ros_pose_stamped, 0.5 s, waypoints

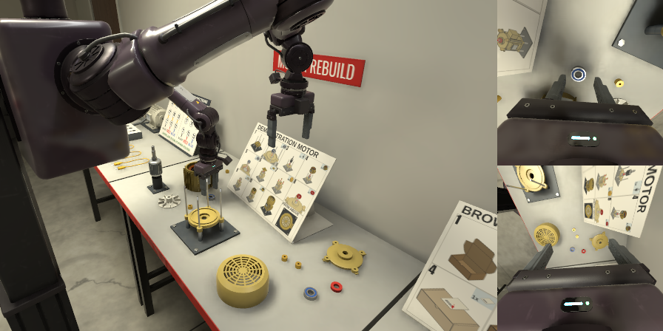R 504 -250 355, 0 0 -100, 98 -18 0, 110. L 497 109 45, 0 0 -100, -99 -17 0, 55. Base. Camera -110 -711 635, 64 64 -43, 71 -70 2
right_pose: {position: {x: 0.5039, y: -0.2496, z: 0.3550}, orientation: {x: -0.768, y: -0.641, z: -0.002, w: 0.000}}
right_gripper: {position: 0.1100}
left_pose: {position: {x: 0.4968, y: 0.1089, z: 0.0450}, orientation: {x: -0.766, y: 0.643, z: 0.002, w: 0.001}}
left_gripper: {position: 0.0545}
base: {forward: 0.0000, left: 0.0000, turn_left: 0.000}

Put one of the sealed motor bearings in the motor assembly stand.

right_pose: {position: {x: 0.5040, y: -0.2497, z: 0.3550}, orientation: {x: -0.768, y: -0.641, z: -0.002, w: 0.000}}
left_pose: {position: {x: 0.5006, y: 0.1090, z: 0.0178}, orientation: {x: -0.766, y: 0.643, z: 0.000, w: -0.002}}
base: {forward: -0.0002, left: 0.0001, turn_left: 0.000}
